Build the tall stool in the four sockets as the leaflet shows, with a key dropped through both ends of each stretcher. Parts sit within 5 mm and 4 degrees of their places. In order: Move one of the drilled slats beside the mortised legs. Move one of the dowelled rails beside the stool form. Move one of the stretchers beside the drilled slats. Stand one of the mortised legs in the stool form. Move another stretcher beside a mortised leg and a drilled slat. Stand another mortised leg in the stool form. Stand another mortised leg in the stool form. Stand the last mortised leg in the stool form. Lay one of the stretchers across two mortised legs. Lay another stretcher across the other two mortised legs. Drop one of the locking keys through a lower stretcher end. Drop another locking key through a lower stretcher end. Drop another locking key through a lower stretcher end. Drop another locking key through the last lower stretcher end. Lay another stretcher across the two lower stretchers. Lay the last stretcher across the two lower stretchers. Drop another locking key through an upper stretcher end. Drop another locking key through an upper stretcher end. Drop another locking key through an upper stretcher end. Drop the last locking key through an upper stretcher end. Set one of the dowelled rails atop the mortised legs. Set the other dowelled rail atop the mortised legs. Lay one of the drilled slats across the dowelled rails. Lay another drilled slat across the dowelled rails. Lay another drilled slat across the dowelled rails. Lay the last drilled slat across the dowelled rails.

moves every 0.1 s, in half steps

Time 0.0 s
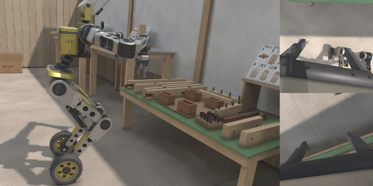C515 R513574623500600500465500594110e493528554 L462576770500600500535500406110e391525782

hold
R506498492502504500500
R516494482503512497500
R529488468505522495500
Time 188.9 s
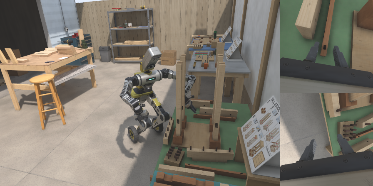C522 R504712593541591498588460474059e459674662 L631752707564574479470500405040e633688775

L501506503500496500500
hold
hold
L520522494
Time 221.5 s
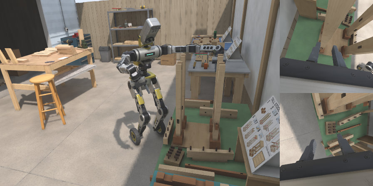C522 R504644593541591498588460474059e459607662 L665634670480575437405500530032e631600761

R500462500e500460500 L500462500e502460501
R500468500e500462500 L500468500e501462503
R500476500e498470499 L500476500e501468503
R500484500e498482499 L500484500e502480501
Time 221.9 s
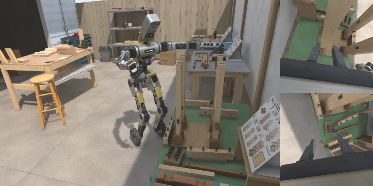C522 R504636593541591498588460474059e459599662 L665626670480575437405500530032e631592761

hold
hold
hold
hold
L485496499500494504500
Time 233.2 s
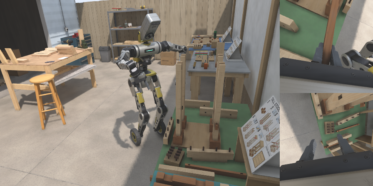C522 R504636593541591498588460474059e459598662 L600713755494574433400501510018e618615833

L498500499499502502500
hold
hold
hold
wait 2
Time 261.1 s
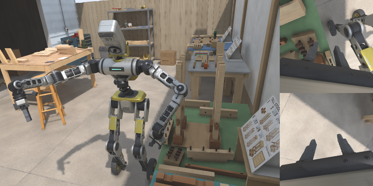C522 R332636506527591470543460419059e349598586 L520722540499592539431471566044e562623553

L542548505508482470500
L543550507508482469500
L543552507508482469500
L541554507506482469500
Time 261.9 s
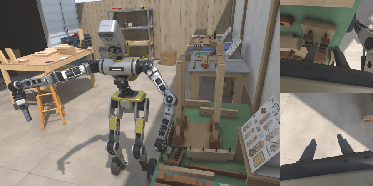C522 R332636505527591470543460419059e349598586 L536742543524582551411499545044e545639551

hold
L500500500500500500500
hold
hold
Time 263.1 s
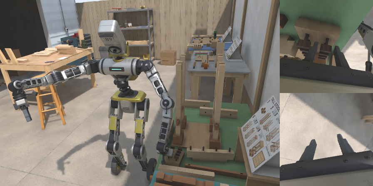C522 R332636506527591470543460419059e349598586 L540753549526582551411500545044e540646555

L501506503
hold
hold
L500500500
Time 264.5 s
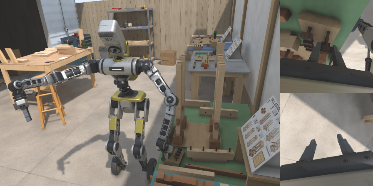C522 R332636506527591470543460419059e349598586 L540744549526582551411500545031e548638553

L499484502
hold
hold
L479478483508510502500
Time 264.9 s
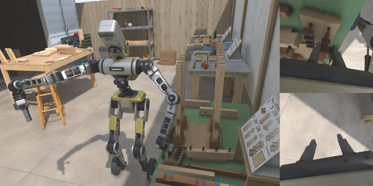C522 R332636506527591470543460419059e349598586 L540742550526582551411500545031e550637553

L457456466516518503500
L445446458521522503500
L448446461521522503500
L448446461521522503500
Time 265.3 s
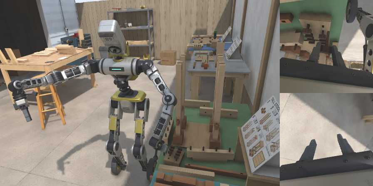C522 R332636506527591470543460419059e349598586 L530732542532575557419491557031e542636547

L447450463519522502500
L433472474508514506500
L419494488495504511500
L416506495488500512500e476500491
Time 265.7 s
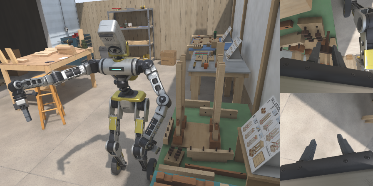C522 R332636506527591470543460419059e349598586 L515725536534574558425484565031e533636543

L415506492487498514500e474500490
L412506493489498514500e470504492
L414506494489498514500e469506496
L414506494487498514500e467506495
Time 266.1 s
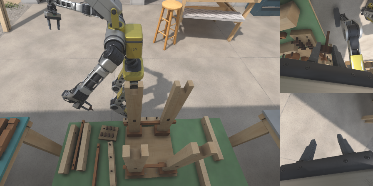C555 R316668536481591464438460432059e397631547 L400759391557582493537482591031e416669365

L462506579508498517500
L462506579510500516500
L464506577508500514500
L465506579507498516500
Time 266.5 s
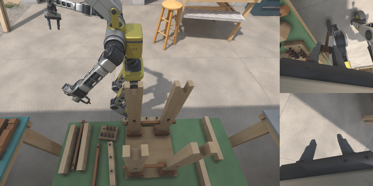C555 R316668536481591464438460432059e397631547 L392760408548588498538481590031e413670373

L465506579508498517500
L464506577508500517500
L465504573508500514500
L478502546506500509500
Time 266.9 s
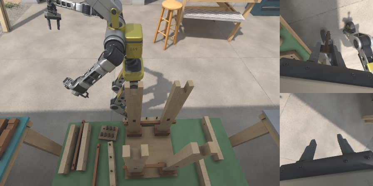C555 R316668536481591464438460432059e397631547 L384761424537593504540480590031e411672383

L493502515
hold
hold
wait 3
L501500499
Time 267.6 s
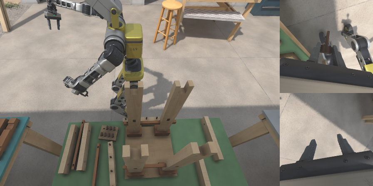C555 R316668536481591464438460432059e397631547 L383761426536593505540480589031e410672384

hold
hold
hold
B497500500
B490500500
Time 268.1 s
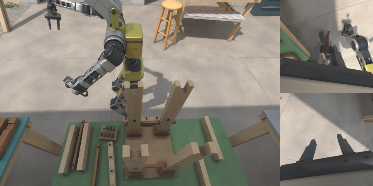C555 R316668536481591464438460432059e398631547 L384762426536593505540480589031e411672384

B479500500
B468500500
B458500500
B450500500
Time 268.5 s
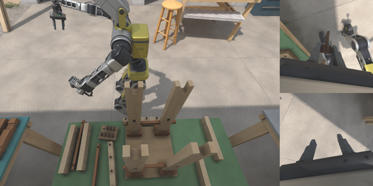C555 R329669537481591464438461432059e410631548 L396762427536593505540480589031e423672385

B443500500
B438500500
B434500500
B433500500
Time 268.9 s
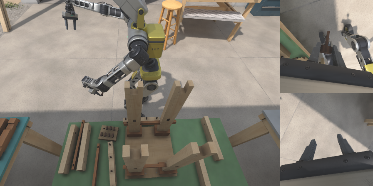C555 R355668538481591464438460432059e436631549 L423761428536593505540480589031e450672386

B433500500
B435500500
B439500500
B445500500
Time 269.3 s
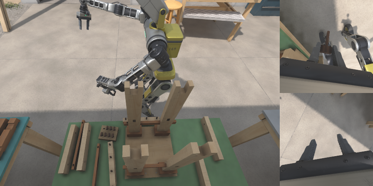C555 R384668539481591464438460432059e465631551 L451761430536593505540480589031e478672387

B453500500
B461500500
B470500500
B481500500
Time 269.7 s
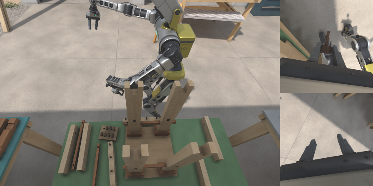C555 R401668540481591464438460432059e482631552 L468761430536593505540480589031e495672388

B491500500
B491500499
B479500497
B463500494
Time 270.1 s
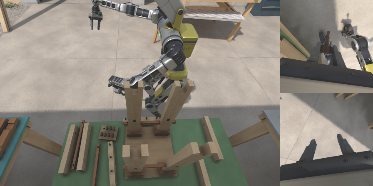C555 R407669541481591464438461432059e488631552 L474762431537593505540479589031e501672389

B451500492
B446500491
B449501492
B458501493
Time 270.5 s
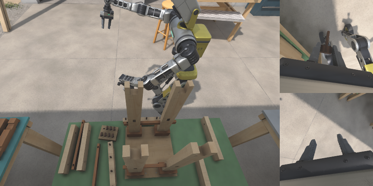C555 R428668546480591465437460434059e512631555 L492761434536593504542480588031e521672391

B472500496
B488500498
hold
hold
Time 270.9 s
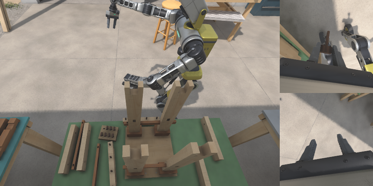C555 R439668547479591465436460434059e521631556 L502761435536593504543480588031e528672392

hold
hold
hold
hold
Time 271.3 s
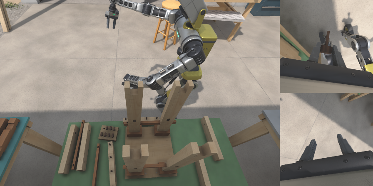C555 R439668547479591465436460434059e520631556 L502761435536593504543480588031e527672392

L507482533504494499500
L511464565510488496500
L513454579511486494500
L513456579510486493500
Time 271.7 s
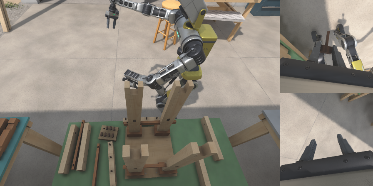C555 R439668547479591465436460434059e520631556 L504754448538592513535473590031e527672393

L513456579510486493500
L512456578511484494500
L512456578511484494500e494494517
L512458578511486494500e494494520
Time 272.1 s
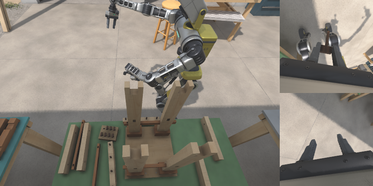C555 R439668547479591465436460434059e520631556 L507745465540588524524465591031e526671397

L508464579514486497500e498500524
L503474581517484500500e503506525
L501478583518484499500e504506530
L499478582518484499500
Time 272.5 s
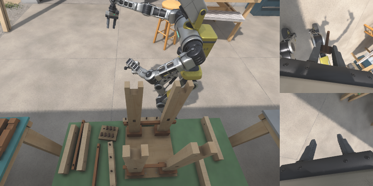C555 R439668547479591465436460434059e520631556 L507739483538584539513454588031e526672403

L498478581518484502500
L498478581518482502500
L498476581518482502500
L498476581518484502500
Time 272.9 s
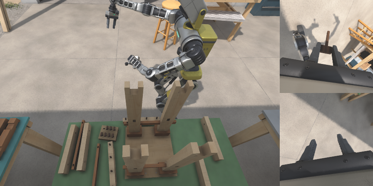C555 R439668547479591465436460434059e520631556 L507734500531578554503442582031e527674410

L496476582517484500500
L499478582517484500500
L499478582518484502500e510500541
L498478575518484502500
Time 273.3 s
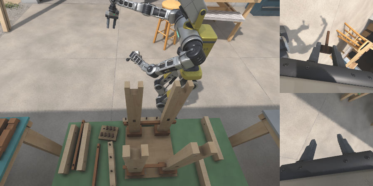C555 R439668547479591465436460434059e520631556 L506729518524570567494432573031e530674420

L497486545
L498496516503496500500
L499498501
hold
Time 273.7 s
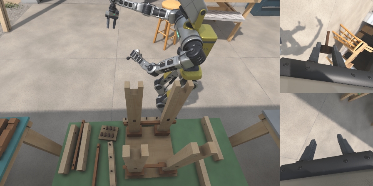C555 R439668547479591465436460434059e520631556 L506727522521568570492430571031e531674423

B501500501
B501500510
B500500526
R499500496 L500500497 B500500544
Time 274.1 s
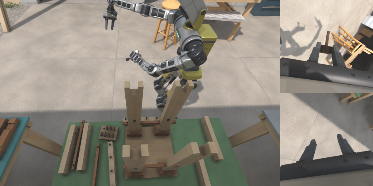C555 R435668539481591464439460431059e517631553 L503728517518568571488430570031e532674421

B500500557
B500500563
R499500499 L499500499 B500500562
L500500500 B500500554
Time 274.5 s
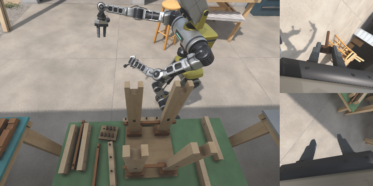C555 R424668512487591461451460422059e502631537 L495727501506568573477430568031e540674409

R500500500 B500500540
B500500522
R501500504
R500500506 L501500504
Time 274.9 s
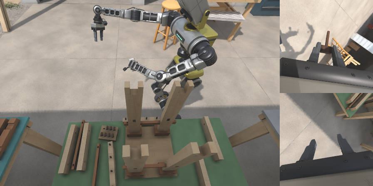C555 R420668498490591461457461419059e496631529 L492728493500568573472430565031e544674405

hold
hold
hold
R500500500 L482494484497494497500
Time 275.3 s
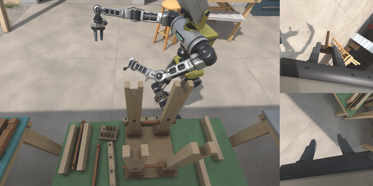C555 R420668499490591461457460419059e496631530 L492728493500568573472430566031e544674406

L459484467494488497500
L440474447492482494500
L430466437490478493500
L427460429489476491500
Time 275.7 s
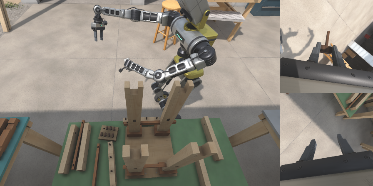C555 R420668499490591461457460419059e496631530 L479721481494573568459436565031e540669402

L430456429489474491500
L434454427489476491500
L438450426490478493500
L441448423490476493500e476452476
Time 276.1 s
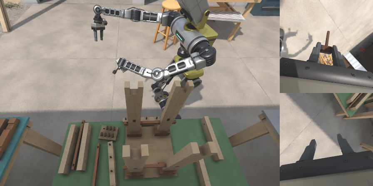C555 R420668499490591461457460419059e496631530 L465711465487579560444444561031e535661397

L444446423489476491500e479448479
L450444423489478491500e482450481
L453444420490478493500
L457442419489478494500
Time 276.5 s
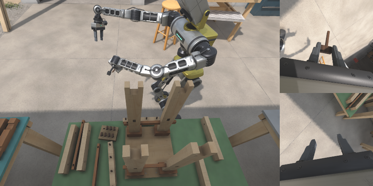C555 R420668499490591461457460419059e496631530 L455700450483583552432451555031e531650393

L461440418489480494500
L465440416489480494500
L470440415489478494500
L473438415487478496500
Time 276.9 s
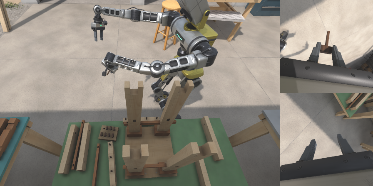C555 R420668499490591461457460419059e496631530 L447686430478589541421460546031e529640390

L477438414487480496500
L481438412487480496500
L485438411486480497500
L490438412486478497500
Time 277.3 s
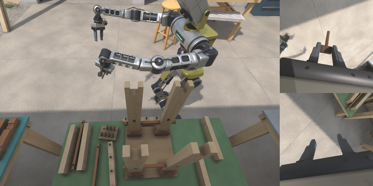C555 R420668499490591461457460419059e496631530 L443672411476593528414466537031e528630387

L494438411487478498500
L498438409487480498500
L499438408487480498500
L505438411486478500500
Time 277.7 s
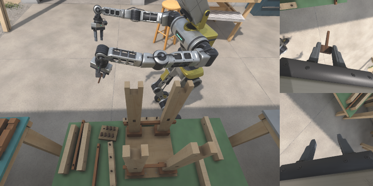C555 R420668498490591461457460419059e496631530 L443659391473595516408470526031e529620386

L508438411484478501500
L514440408484478501500
L518440410487478501500
L521440410486478503500
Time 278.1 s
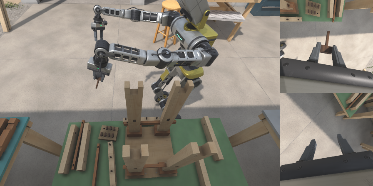C555 R420668499490591461457460419059e496631530 L446645372471596501405471513031e531613381

L523440410486478503500e523466463
L528440411486478506500e526468452
L532440413487478507500
L536442414487478507500
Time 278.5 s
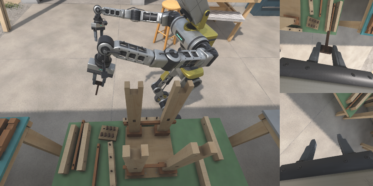C555 R420668499490591461457460419059e496631530 L453632352468594486405468500031e537606371

L539442414487478507500
L543442416487476507500
L546444418489476508500
L550444420487476510500
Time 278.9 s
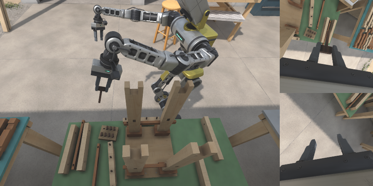C555 R420668499490591461457460419059e496631530 L463620334466590472409462487031e544602361

L553446420489476511500
L557446421490476513500e550482454
L562448426490476513500e554482455
L566450427490476513500
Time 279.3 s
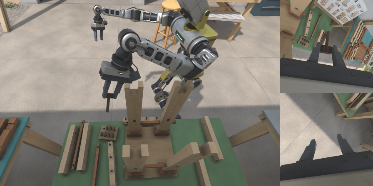C555 R420668499490591461457460419059e496631530 L475608318464584459416452475031e555599351

L567452429491476514500
L570452431494476517500
L576454434494476517500
L580458436496476518500
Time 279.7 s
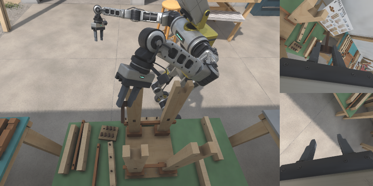C555 R420668499490591461457460419059e496631530 L491598303463577448428440464031e568598343

L581462437497474520500
L583468441498474521500
L587470446498476521500e571510472
L591476447500476523500
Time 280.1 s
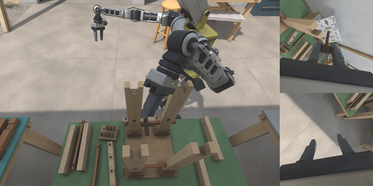C555 R420668499490591461457460419059e496631530 L510591291461570440447430453031e582600336

L594482450504478524500
L595490454507478524500
L597496458508478526500
L598504463510480524500
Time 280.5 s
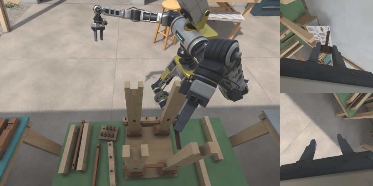C555 R420668499490591461457460419059e496631530 L530590281458565436470424442031e597607332

L598512466512480524500
L596524467517482526500
L595534471518484524500
L592544477520486523500
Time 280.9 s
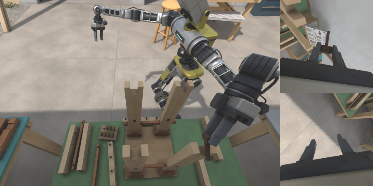C555 R420668499490591461457460419059e496631530 L551595275455565439492428431031e612616330

L588552481522486523500
L584560485524488521500
L574562489524490519500
L544540493515494513500
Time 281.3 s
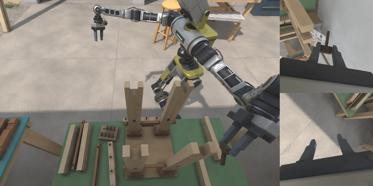C555 R420668498490591461457460419059e496631530 L568608272450567445508441420031e627627333

L514514497
hold
hold
hold
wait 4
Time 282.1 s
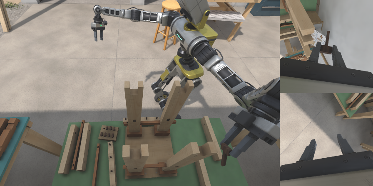C555 R420668499490591461457460419059e496631530 L569608272449567446509441419031e628628334

L527534496513498507500e517522509
L554570495524496513500e538542519
L565590495530494516500e545552526
L558590499531494514500
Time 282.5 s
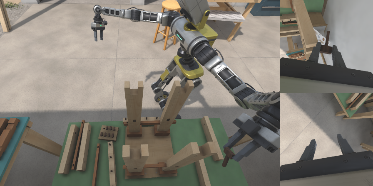C555 R420668498490591461457460419059e496631530 L578620271445570454515454412031e634635337

L551594500531496512500
L547596502530498510500
L542600503531498509500
L538600505534498509500
